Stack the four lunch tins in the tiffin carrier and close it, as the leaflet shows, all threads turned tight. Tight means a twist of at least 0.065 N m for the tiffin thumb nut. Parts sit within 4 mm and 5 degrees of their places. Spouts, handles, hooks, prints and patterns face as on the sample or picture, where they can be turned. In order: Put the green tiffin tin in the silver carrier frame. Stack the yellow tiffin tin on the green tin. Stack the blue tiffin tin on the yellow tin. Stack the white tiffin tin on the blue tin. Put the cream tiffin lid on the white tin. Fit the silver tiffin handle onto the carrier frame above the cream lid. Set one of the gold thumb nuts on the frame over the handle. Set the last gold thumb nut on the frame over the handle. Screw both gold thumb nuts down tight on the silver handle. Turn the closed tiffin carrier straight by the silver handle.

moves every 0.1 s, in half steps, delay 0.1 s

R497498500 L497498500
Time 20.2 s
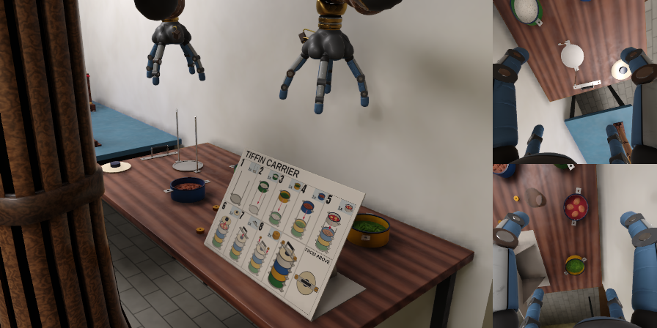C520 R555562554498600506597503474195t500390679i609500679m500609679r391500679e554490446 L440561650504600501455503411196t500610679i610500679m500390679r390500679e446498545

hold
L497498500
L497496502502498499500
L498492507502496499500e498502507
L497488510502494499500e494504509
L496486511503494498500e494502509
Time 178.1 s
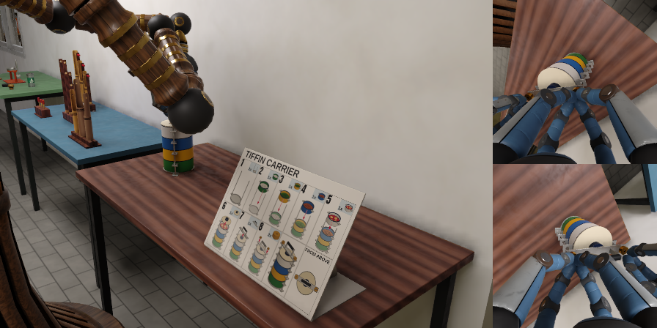C520 R440587623502595531556474578007t500486679i510499678m500513680r491500677e474557511 L442588658499595470441524577011t500516678i508501677m499486678r490501678e340515662

R500498500498410473500i497500498 L499498498501410530500
R500498500498410473500 L499498498501412530500
R499498498498410473500e560430510 L499498498502412527500m501505498e506504498
R499498498498410473500 L497498500502410527500
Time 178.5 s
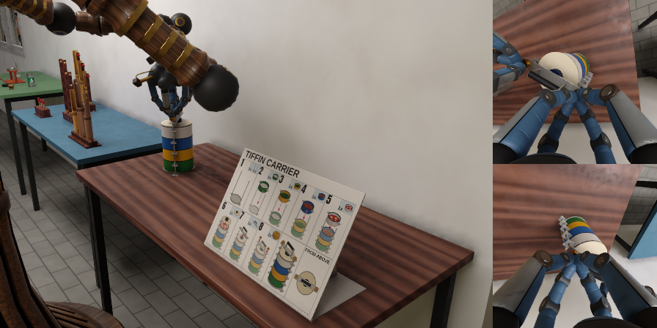C520 R440587623502595531488470595007t500486679i510499678m501513680r491500677e488542512 L442588658498595469402505521011t500516678i508501677m499486678r490501678e340515661

R499498498500410472500 L497498500500410528500
R499498498500410472500m500494497e545424517 L499498498500410528500e509502495
R499498498498412473500 L497500497501410530500i498500499
R499498498498412473500 L497498497503410529500
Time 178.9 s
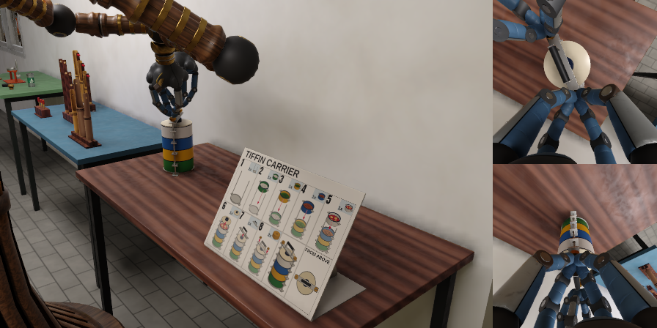C520 R440587623502595531425481564007t500486679i510499678m500513680r491500677e498525516 L442587658499595469413484454010t500516678i508501677m500487678r490501678e340516661

R499498498498410473500 L497500497502412527500e506506495
R499496498498410473500 L497498500500412528500
R499498498499410470500 L497498500501410530500
R499498498499410470500e518422532 L499500498503410529500e507504496
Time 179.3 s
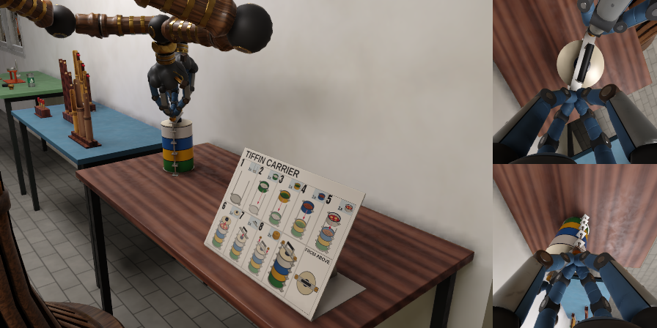C520 R440587623501595531401498510007t500486679i510499678m500513680r491500677e503513519 L442587658498595469457471414010t500516678i508501677m500487678r490501678e340517660

R499498498498412473500 L499498498502410527500
R497498500498412473500 L499496498502410527500
R496498498500410472500e505424532 L497498497500410528500e509504495
R497498497500410472500 L497500497501410530500
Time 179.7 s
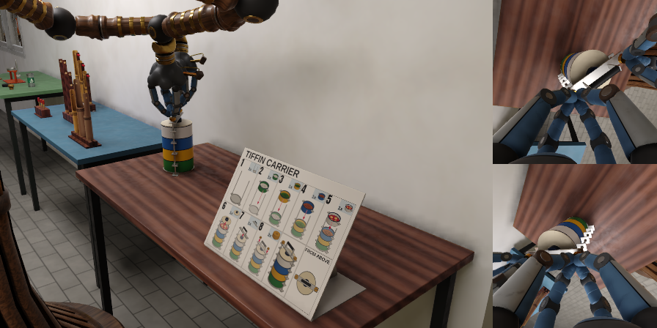C520 R440587623501595530424521439007t500486679i510499678m500513680r491500677e506492527 L442587658499595469537471411010t500516678i508501677m500487678r490501678e340519660

R500498497497410471500 L497498500503412529500
R499498498497410471500 L497498497502412527500e506508495
R497498500500418474500 L499498498500418526500
R499500498500440482500 L499500498501438520500
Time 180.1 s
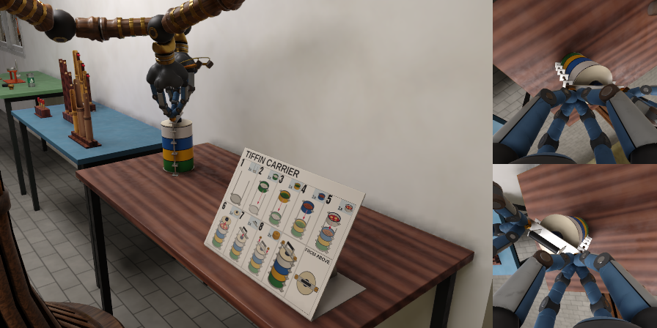C520 R440587623502595530485530406007t500486679i510499678m500513680r491500677e505476534 L442587658499595469588486455010t500516678i508501677m500487678r490501678e340521659

R500502497500462487500 L497502497502460512500
R499500498499482496500 L497502497502482506500
hold
R499498498500500500500
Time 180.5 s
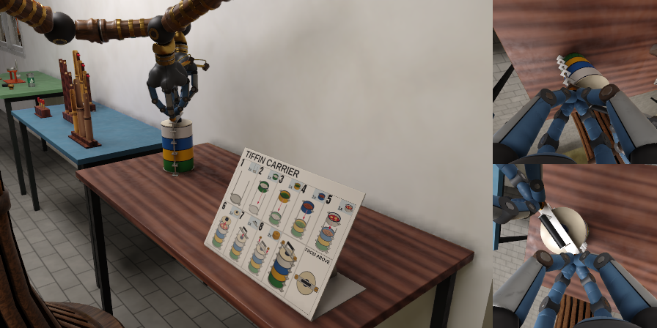C520 R440588623501595531511530405007t500486679i510499678m500513680r491500677e505473536 L442588658499595469598494479010t500516678i508501677m500487678r490501678e340522658

hold
Rr502501499
hold
R499504498 L499502498
R499512498 L499510498
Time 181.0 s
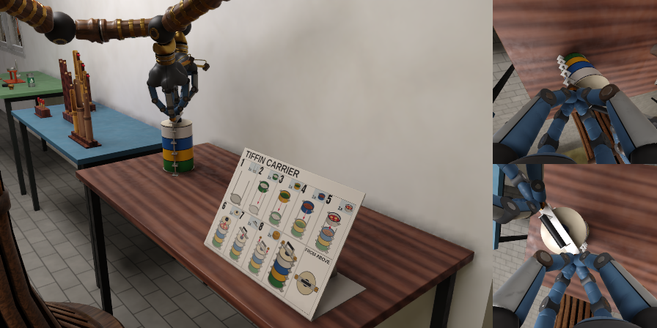C520 R440588623501595531511530405007t500486679i510499678m500513680r491500677e505473536 L442588658499595469598494479010t500516678i508501677m500487678r490501678e340522658

R499514498499518506500 L499514498499518493500e505484506
R499512498501554517500 L499508498499554483500e504466515
R498512501500582526500m501496498r502501499 L500506500500580474500i499500500e506476511
R500510500501590530500 L500506500499590470500
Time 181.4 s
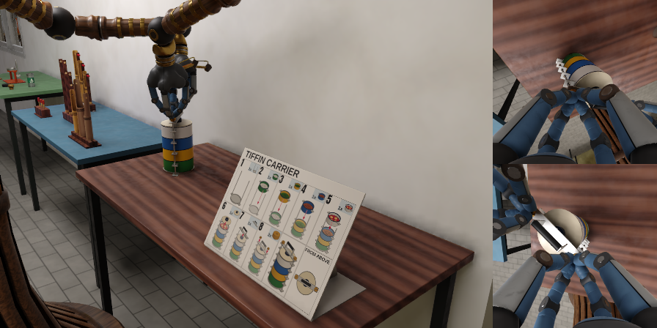C520 R440589623501595530475529408004t500485679i511498678m502510677r490499678e506482532 L442590658499595470583484447010t500516678i507501676m498487678r489501678e340518660

R500508500501592530500t500504498i496501498m499498499 L500506500499592470500
R497508500501592530500i497501498r503501498 L500506497499590470500i499499500e506494501
R497508500501592530500t500504498 L500506497497590471500
R497508500502572522500m499499500 L499506496498572478500
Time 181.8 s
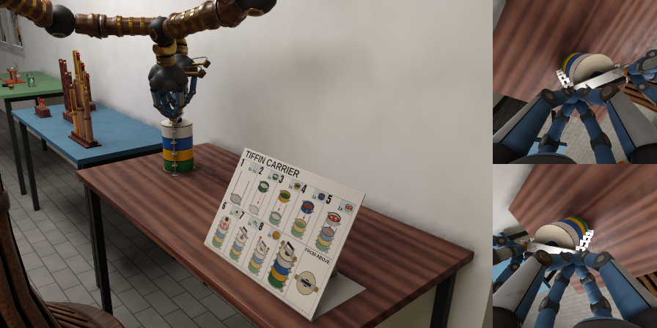C520 R440589623501595530422519440005t500485679i510497678m501510677r490499678e506495526 L442589658499595470534472410010t500516678i507502676m498487678r489501678e340517661

R498508501500536510500i498500499r502500499 L499506496498536488500
Rm499499499
R498508501m499499499
hold
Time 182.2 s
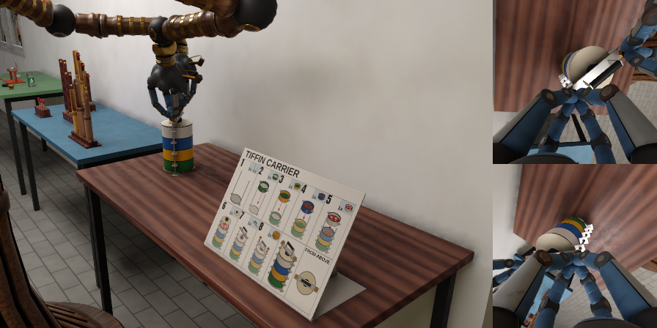C520 R440589623501595530409513461005t500485679i510498677m501510677r490499678e505503523 L442589658498595470510470405010t500516678i507501676m499487678r489501678e340517661

Rt500503498m499499500
R498508501502528509500 L501506494498528491500
R498508501502564522500m498499500e488556482 L501506494498564478500e506496501
R498508501502586527500i499499499 L499506493497586471500t500499499
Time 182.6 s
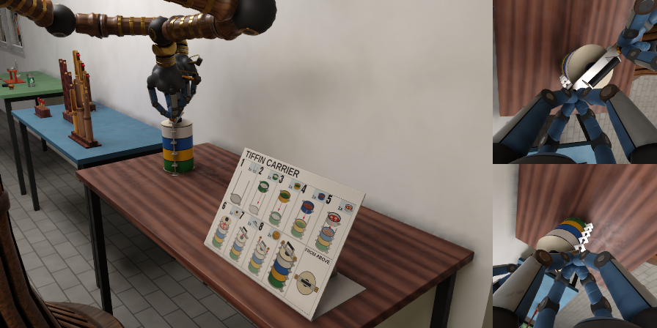C520 R440589623501595530402506482006t500485679i510498677m501511677r490499678e504508521 L442590658499595470486470406010t500516678i507501677m498487678r489501678e340516661

R498508501503592529500m498499499 L499506493499592470500
R498506501503592529500 L499506493497592471500e506498498
R498506501501592530500 L496506493497592471500t500498499
R497506500500590528500 L496506493498590473500
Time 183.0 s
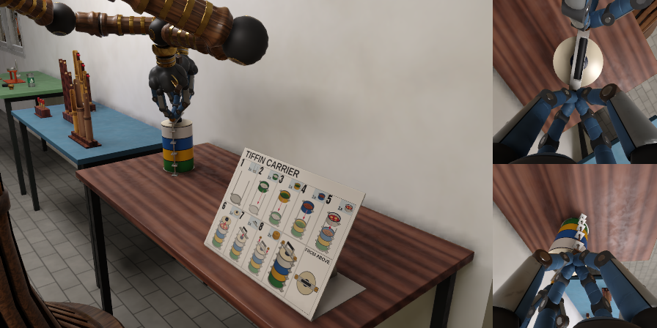C520 R441589623500595531414485548007t500485679i509497676m500512677r490499678e498526515 L442590659499595470424480439011t500517678i507501677m499487678r489501678e340515662

R496504498500562518500t500503498m499498499 L496504493498562481500e509498498
R496504501501524507500i501500501 L498504494
L497504497499504498500
Lr503499499
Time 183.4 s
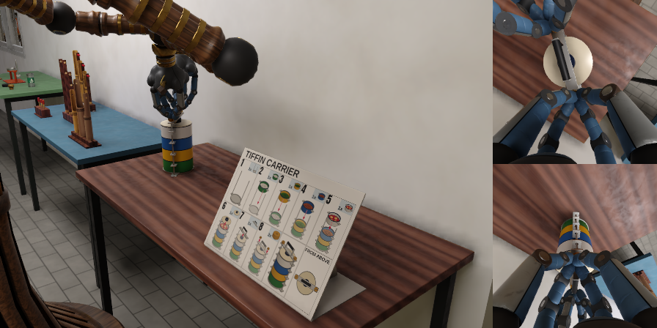C520 R441589623501595530432478570008t500484679i509497675m500512677r490499678e495533514 L442590658499595469409487462011t500516678i507501677m499487678r490501678e340514662

R497506500t500503498i501501501 Li498499499
R497504500
R497496500 L498496494
R497490500i502501501 L498490494
R493492498502502499500 L499492493
R491498495500502497500 L501496492500502503500
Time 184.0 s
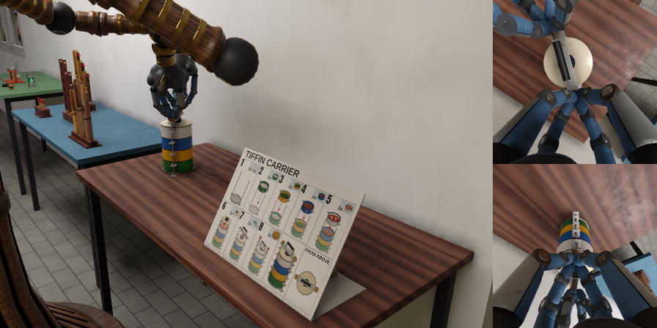C520 R440588623501595530432478570008t500484678i511498677m500512678r490499678e495533514 L442589658499595469409486462011t500516678i507501677m499487679r489501679e340514662

R493506495500500497500 L501504492
R497512497500506500500i499500500 L501512494500506500500
R500510497502538512500e481530492 L499512498500538487500
R500506500502572524500t500507497i493499497m499491495r509501495e462558485 L497510497498572476500
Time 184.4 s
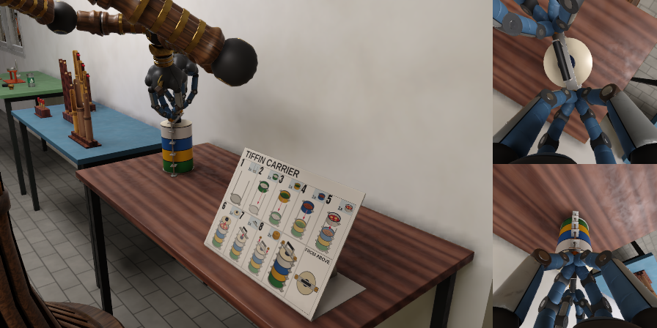C520 R439589622502595531436478574007t500485678i510499676m500512678r490499678e493536513 L442589657497595470406487467009t500516678i508502677m500488678r489501679e341514661

R498506501503588529500t500512494i487500493m499484491r516501490 L497508497498588473500m500503499
R497506500503592529500t500513494i485500492m500482490r517501490 L499508496498592473500i498499499e510498497
R497506500503592529500 L498506494496592473500e509496498
R497506503503592529500i486500493m500483491r515501491 L498506494496592473500i498499499
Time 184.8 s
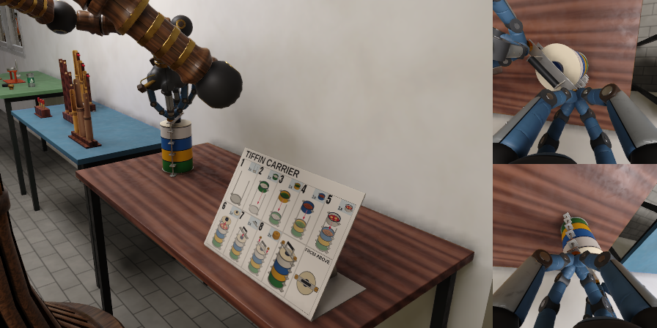C520 R440589622502595531499469595004t500487678i508499676m500511677r491499677e480552510 L443590657498595470405508531010t500516678i508501677m500487678r490501678e341513662

R497506503503584526500t500512493i485501491m500482490r516501490e433560498 L496506495497584474500
R497506503503552516500t500513493i485501491 L498504494497550484500
Rr517501490
L498506494500504500500
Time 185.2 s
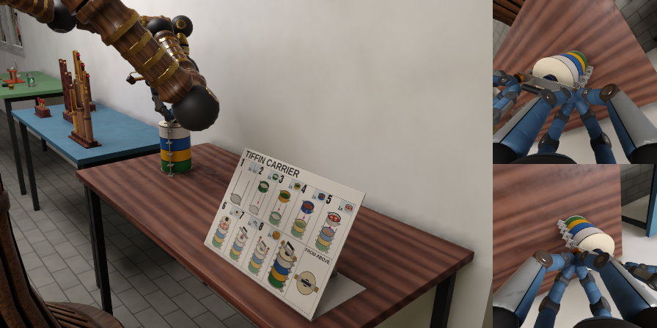C520 R439589622502595530548472584004t500486678i508498677m500510678r491499677e471560509 L443590657498595469432521570010t500516678i508501677m499487678r489502678e341513662

Rt500514493i484502491m500481489 L496506495500502500500
hold
hold
hold
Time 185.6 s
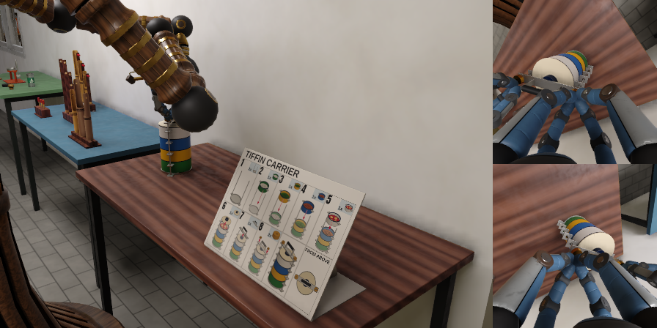C520 R439589622502595530547472584004t500487679i508498677m500510679r491499678e471560509 L443590657498595470433521571010t500516678i508501677m499487678r489501678e341513662

hold
hold
hold
hold
Lm500503498
hold
hold
hold
hold
hold
hold
Lm500504498
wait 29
R499498506 L496498495
R499492506 L496490495
R500486503 L496486495
R499482498 L497484497500498500500
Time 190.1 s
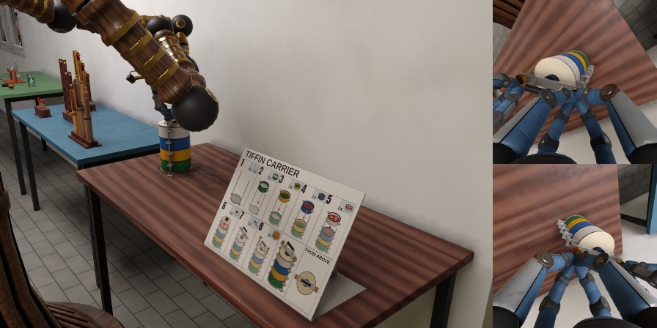C520 R440588623502595530548472583004t500487679i508498677m500510679r491499678e472559510 L442588657498595470433521571010t500516678i508501677m499487678r489501679e341513662

R496488498502490499500m500482489 L497488497500486503500
R496496498500478500500 L497494497500474503500e494500502
R499500498500476500500 L497498497500470503500
R500498500502476499500 L497500500500468503500
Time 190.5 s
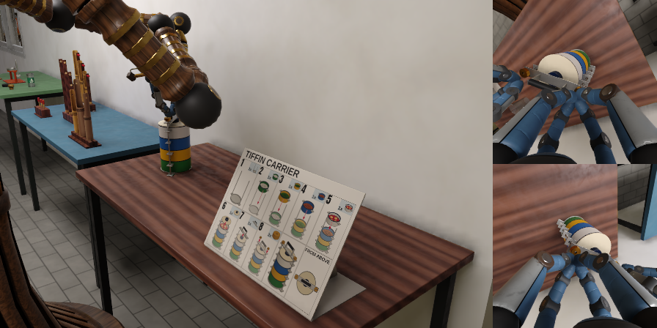C520 R439587622499595531537472589004t500487679i508499677m500510679r491499678e474558510 L442587657501595469422520559010t500516678i508501677m499487678r489501678e338513663

R499498498502474499500t500508496i492501496m500489494r509501495 L497500497500468503500
R497500497502474499500t500503498i498500499m500495498r503501498e520482496 L496500498497468503500
R497500500502476499500m499495498r503500498 L497498500497468503500
R497500500502476499500m499495497 L499498498497470503500
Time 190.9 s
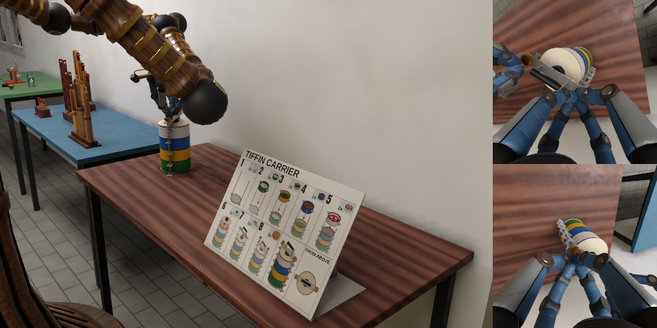C520 R439587623494595531519470594006t500486680i509499678m500512680r490499679e478554509 L442587657506595469409518538010t500516678i508501677m499487678r489501678e334515663

R497500500503474500500 L497500497497470503500e490504500
R499498498503474500500 L496500498497468503500
R499498498503476500500 L497498497497468503500
R499500498503476497500 L497500497495470504500
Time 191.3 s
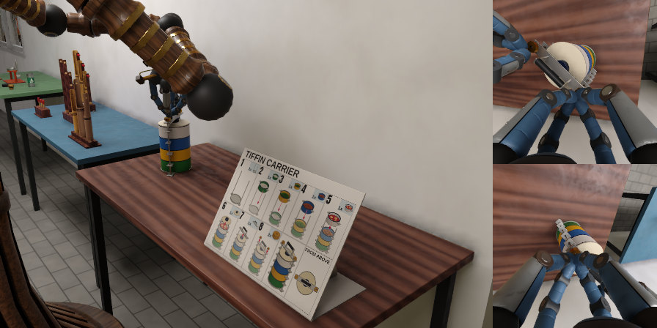C520 R438587623489594531502469595006t500486680i509499678m500512679r490499679e480552508 L442587657511594469403517518010t500516678i508501677m499487678r489501678e331516663

R499500498504476499500 L496500498495470504500
R497498500504476499500 L496498498495470504500
R497498500504476499500 L497498497495470504500
R496500498504474499500 L499500498494470502500
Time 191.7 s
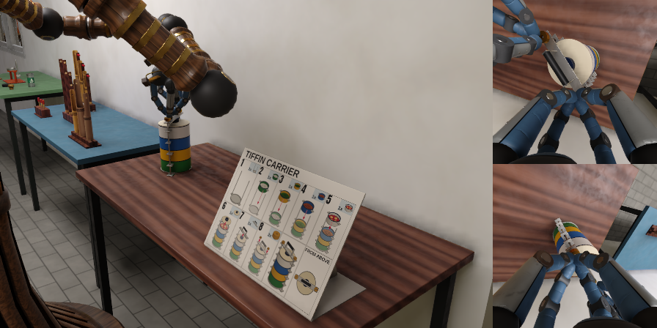C520 R438587623484593532482466592006t500486680i509499678m500512679r490499679e483550506 L442587656515594468401513491010t500516678i508501677m499487678r489501678e328520663

R499500498504476499500 L499500498494470502500e489508499
R499498498506476498500e516484497 L497498497494470502500
R499498498506476498500t500504498i498501499m500495497 L497498497494470502500
R497498497506476501500 L496500498493470504500m501504498
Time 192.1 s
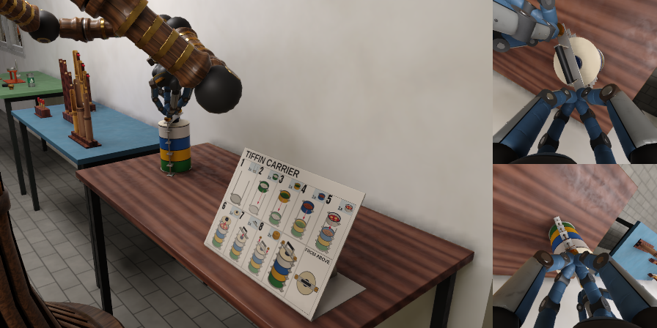C520 R438587623479593532465463586006t500486680i509499678m500512679r490499679e486547505 L442587656521593468406511468010t500516678i508501677m499487678r489501678e324522662

R497500500506476501500 L496500498493470504500
R497500500507476499500i498501498 L497498497493470504500
R497500500507476499500 L497498497493470504500
R499498498509476498500 L499500498491470502500
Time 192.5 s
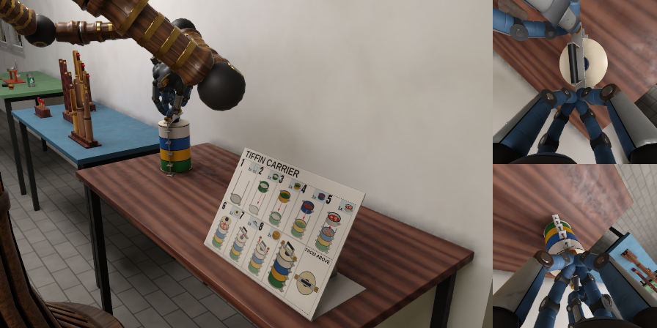C520 R437587623473591532450459576007t500486679i510499678m500512679r490499678e487545504 L442587656526591468416505447010t500516678i508501677m500487678r489501678e321526661

R499498498509476498500 L499500498490470503500e491510495
R497500497506478498500m499495497 L496498498490472503500
R497500497504486499500i497500499 L496498498496482501500
L499500498
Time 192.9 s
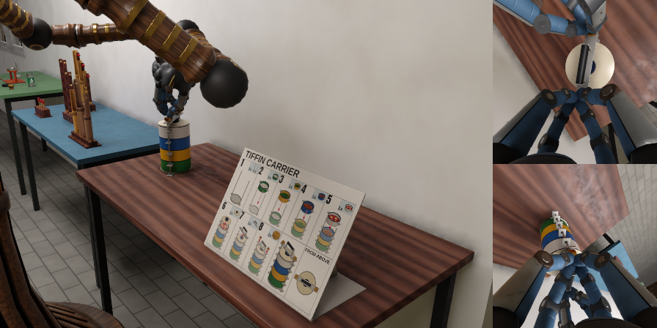C520 R437587623470590532438456565007t500486679i510499677m500512679r490499678e489544503 L442587656530590468427500431010t500516678i508501677m500487678r489501678e318528660

R499498498 L499498498500500500500
hold
hold
R497502503 L498502501
R495504507500498500500 L497506503500498500500m500504498
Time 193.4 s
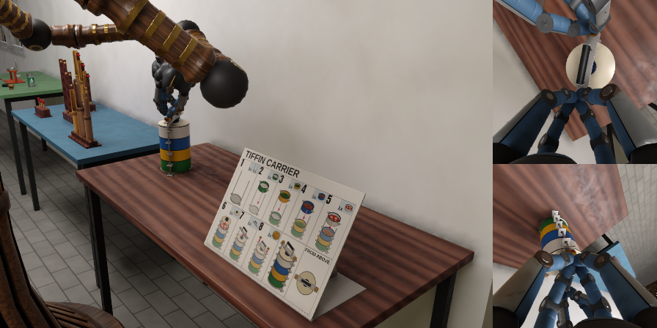C520 R437587623470590532438456565007t500486679i510499678m500512679r490499678e489544503 L442587656530590468427500431010t500516678i508501677m500487678r489501678e318528660

R497508505 L497510503
R498510501500502500500 L498510501500502500500
R499510498500516500500 L499506498500516500500
R496508498500530500500t500502499i498500499r503499498 L502504499500530500500
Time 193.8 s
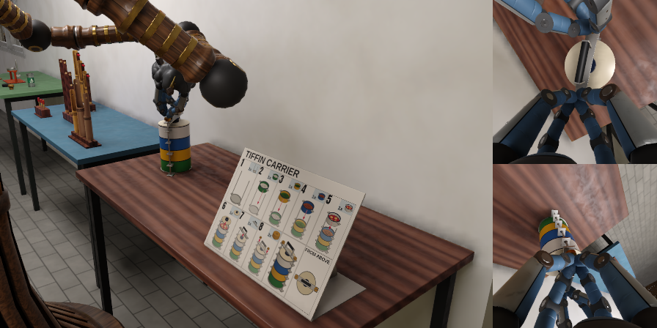C520 R436588624470590532439456566005t500488678i510500678m500513679r490500678e488545503 L441589657529590468427500432010t500516678i508501677m500487678r491501677e319528660

R496508498500536500500t500501499 L502504499500536500500
R497508500500538500500e480526491 L503502497500538500500
R496506501500538500500 L503502497500538500500
R496506501500538500500 L503502497500538500500e548474505
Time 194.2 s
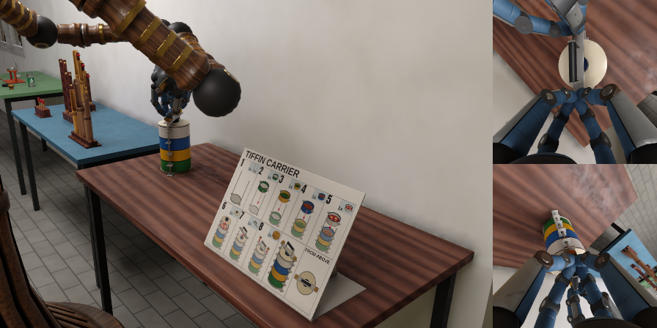C520 R436588624479590538456456578005t500488678i510500678m500513679r490500678e484549501 L441589657521590462413500451011t500516678i508501677m500487678r491501677e325526660

R496506501500538500500 L503502497500538500500
R494506499500538500500t500501499i499500499 L503502497500538500500
R494506499500538500500r503499498 L503500497500538500500
R494506499501538502500 L503500497501538502500
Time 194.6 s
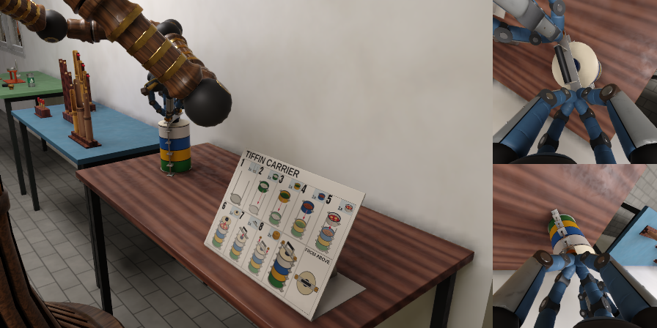C520 R437588624492590543483456588006t500488677i510500677m500513679r490500678e477557501 L442589657508590456402500481011t500517678i508501677m500487678r492502677e336520661

R494506499501538502500 L502502496503538500500
R494506499500536500500 L502502496502538499500
R496506501500536500500 L502500496500538500500e552476491
R496506501500538500500t500500499i499501499 L502500496500538500500
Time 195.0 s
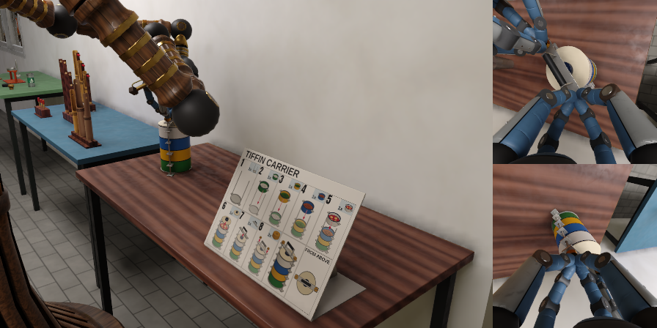C520 R437588624504590544508456589005t500488677i510500677m500513679r490500678e470562503 L442589657496590456400500509011t500517678i508501677m500487678r492502677e345515659

R496506501500538500500t500500499r502500499e469516523 L502502496500538500500
R496504501500538500500t500500501 L500502497500538500500
R494504499500538500500t500500501m500495497 L500500497501538502500
R494504499500538500500 L502500496501538502500
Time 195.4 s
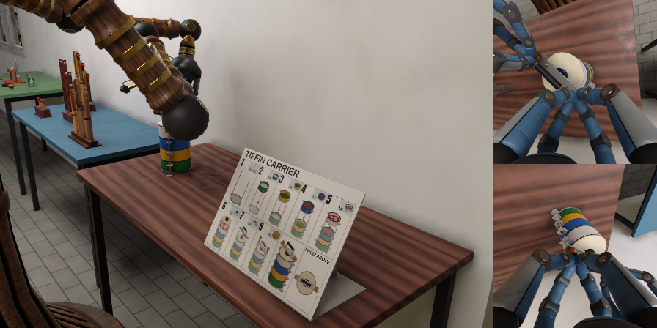C520 R437588624516590541532456584005t500488677i510501677m500513679r490500678e463566508 L442589657484590459407500536011t500517678i508501677m500487678r492502677e354512657

R494504502500538500500 L502500496500538500500
R494504502500538500500 L502500496502538499500
R496506501502538499500e475508529 L501500494502538499500i497499499
R496504501502538499500t500501499i496500498m500492496r505499497 L499500496500538500500
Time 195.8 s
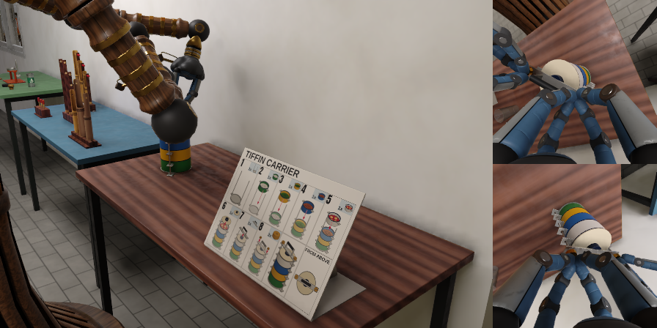C520 R437589624526590534555457572005t500488677i510501677m500513679r490500678e457568514 L442589657473590465421500561011t500517678i508501677m500487678r492502677e361509654

R497504503500538500500 L499500496500536500500e537484485
R497504503500536500500t500499500i498500499m500495497r502500499 L501500494500536500500
R496504501502526499500 L499500496500528500500m500505498
R497504500502518499500 L499500496501518502500
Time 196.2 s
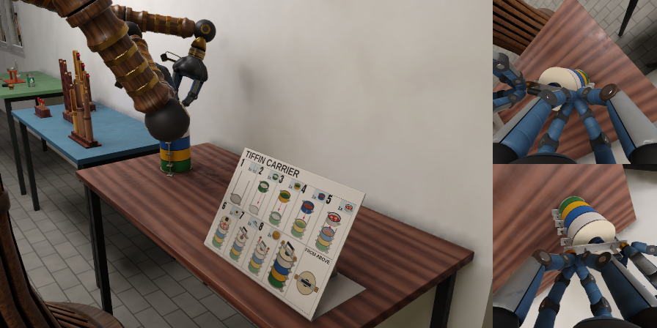C520 R437589624534590527570457556005t500488677i510501677m500513679r490500678e453569520 L442589656466590472437500578011t500517678i508501678m500487678r492502677e366507652

R497504500502514499500 L499500498501514502500
R496502501500512500500e508490516 L499500498500512500500
R495502504501512502500e554460528 L497500497502512499500
R498502501501512502500e580442530 L497500497502512499500
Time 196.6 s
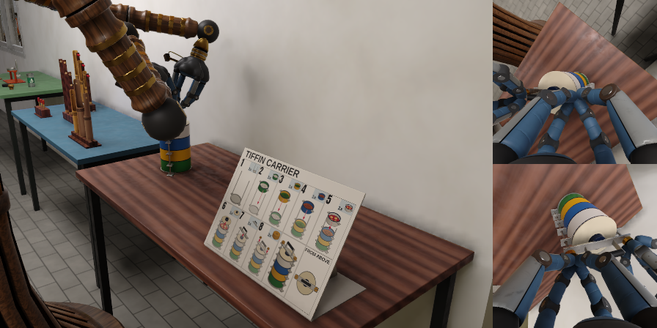C520 R437589624537590523576456548006t500488676i510501677m500513679r490501678e452568523 L442589656462590477447500585011t500517678i508501678m500487679r492501677e368506651

R503504497e554460518
L499500498
Rm500494497r503500498
Rm500495498r502500499
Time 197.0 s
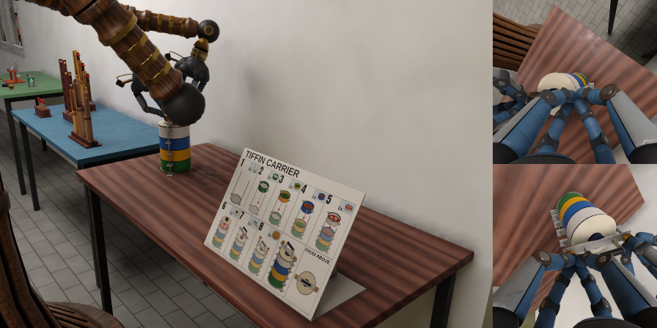C520 R436589624538590522579456543006t500488676i510501677m500513679r490501678e462561527 L442589656462590479452500588011t500517678i508501678m500487679r492501677e368506651

hold
R500500497 L499498498
R499490498t500502499i495500497m500490495r506500496e521478513 L499488498
R499484498499498498500t500500501i498500499m500493497r503500498e535466518 L499480498500496500500
R497488497499490498500i499500499m500495497r502500499e529474504 L499486498500488500500
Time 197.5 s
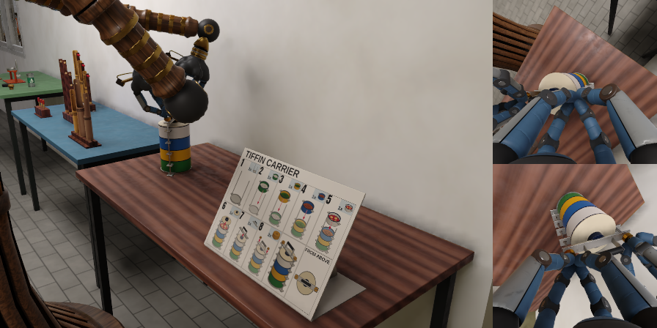C520 R437587624538590522578456544006t500487677i510500677m500512679r490500677e464559528 L442588656462590479452500588011t500517678i508501678m500487679r491501677e368505651

R496494495500476500500e527486486 L497496500500476500500
R498498494500456500500t500501499 L497498500500456500500
R501498494500436500500e558472447 L497498503500438500500e472514513
R503498495500422503500 L495498504499422498500
